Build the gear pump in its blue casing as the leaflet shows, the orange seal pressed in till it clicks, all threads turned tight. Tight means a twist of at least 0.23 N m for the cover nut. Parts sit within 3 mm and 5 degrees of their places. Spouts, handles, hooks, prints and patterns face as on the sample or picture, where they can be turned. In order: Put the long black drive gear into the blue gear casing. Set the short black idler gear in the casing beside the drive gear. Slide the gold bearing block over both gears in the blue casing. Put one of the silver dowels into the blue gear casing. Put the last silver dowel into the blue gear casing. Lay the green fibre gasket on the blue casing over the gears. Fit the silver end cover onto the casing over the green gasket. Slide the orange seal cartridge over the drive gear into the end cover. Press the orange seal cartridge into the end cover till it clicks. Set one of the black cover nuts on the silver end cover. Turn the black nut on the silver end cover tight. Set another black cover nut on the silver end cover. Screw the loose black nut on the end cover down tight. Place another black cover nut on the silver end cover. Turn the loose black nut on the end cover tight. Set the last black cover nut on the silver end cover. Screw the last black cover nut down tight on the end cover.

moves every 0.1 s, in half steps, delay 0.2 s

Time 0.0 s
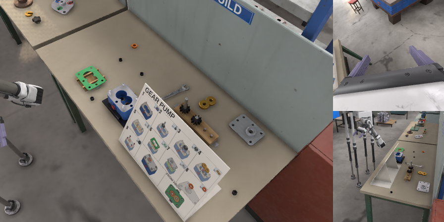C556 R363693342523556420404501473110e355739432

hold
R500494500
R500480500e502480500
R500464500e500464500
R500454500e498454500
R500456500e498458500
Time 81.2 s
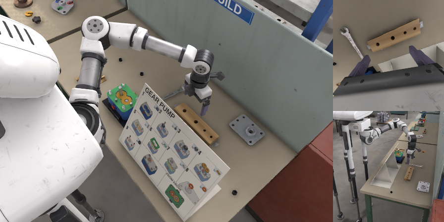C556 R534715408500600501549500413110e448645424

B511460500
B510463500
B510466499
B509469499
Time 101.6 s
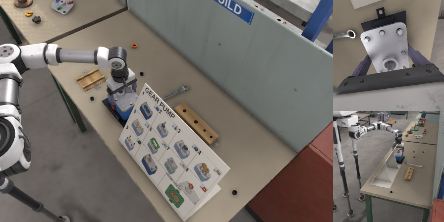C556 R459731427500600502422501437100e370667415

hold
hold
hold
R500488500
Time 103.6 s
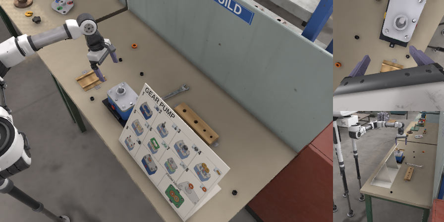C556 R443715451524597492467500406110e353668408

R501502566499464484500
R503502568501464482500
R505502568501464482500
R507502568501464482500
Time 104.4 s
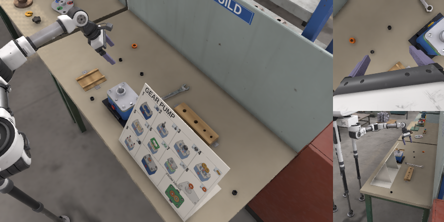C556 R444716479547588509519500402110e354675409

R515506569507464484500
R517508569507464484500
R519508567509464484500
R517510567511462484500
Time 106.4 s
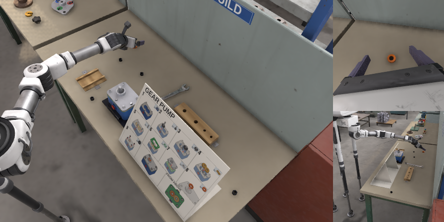C556 R461737528530557576593500464110e385690416

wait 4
R500500502
hold
hold
hold
R504510506500500500460
R506522510500500500460
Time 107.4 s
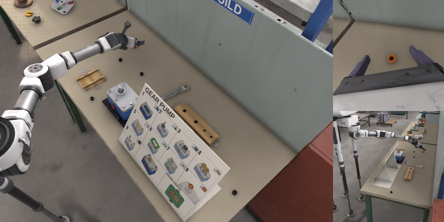C556 R461737528529557576593500464110e386690416

R508538510500500500460
R506542506500500500460
R502538502500500500460
R500526500500500500468
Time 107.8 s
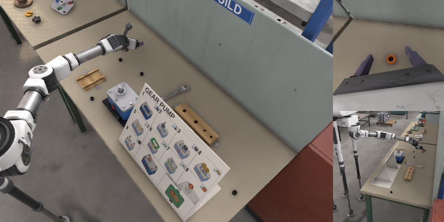C556 R462742530530557576593500464083e389692415

hold
R500504500
hold
hold
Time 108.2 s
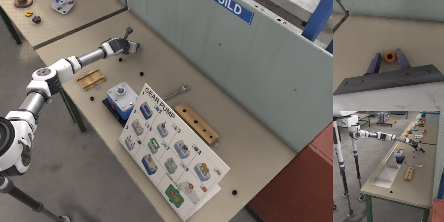C556 R462746530529558576593500464044e391695415

R500500500500500500481
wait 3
R500500500500500500495
hold
hold
R500488500
R500472498
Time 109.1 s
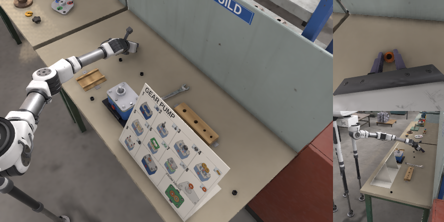C556 R462746530529558576593500464029e392695415

R496450490
R495436476
R490426454
R487428431
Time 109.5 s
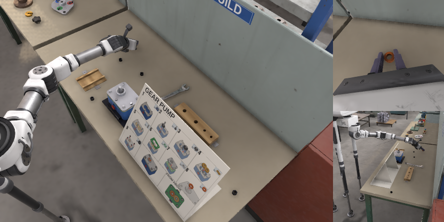C556 R462741529529557576593500464029e389693415

R483436415
R484448407
R484456401500504500500e421482481
R484462399500508500500
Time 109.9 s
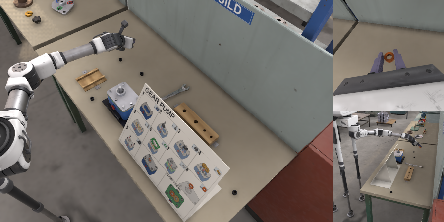C556 R459726514529557577593500464029e373688414

R486468395498514500500
R488472393498522500500
R490476392498526500500
R493478390500526500500
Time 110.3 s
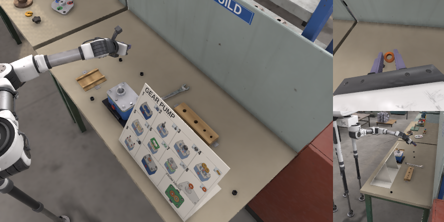C556 R457719497533557575591500459029e358685410

R495480390500526500500e439484465
R495484390500526500500e439480463
R497486388498528500500
R499488386498528500500
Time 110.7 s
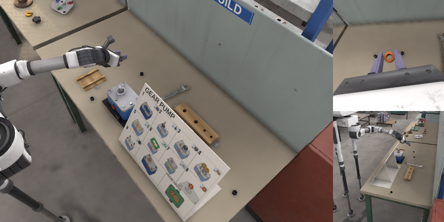C556 R455713472547557567582500442029e344684403

R503488388498526500500
R507492388500526500500
R510498398500522500500e473492477
R512504414500516500500
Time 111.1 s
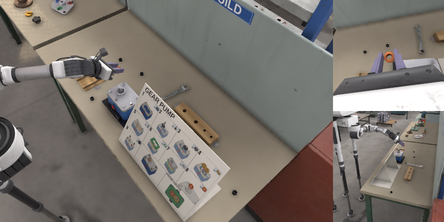C556 R455711449559557557570500429029e333681395

R510508440
R507512464498504500500
R505508486
R502504496
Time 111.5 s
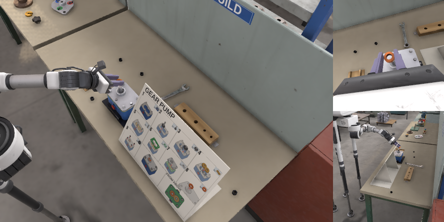C556 R457711433564557552563500422029e330681392

hold
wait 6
R500508500
R500514502
R500518502
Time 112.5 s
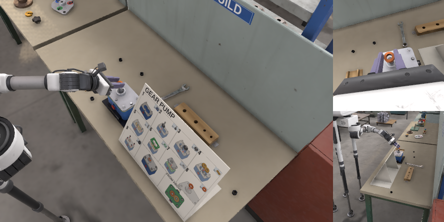C556 R457712432564557551562500422029e330682392

R500518500
R500522500
R500526500
R500526500
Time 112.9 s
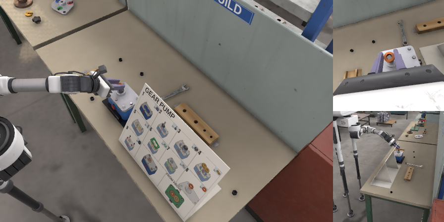C556 R457716433564557551562500422029e330685392

R500526500e500512498
R500520500
R500516500
hold
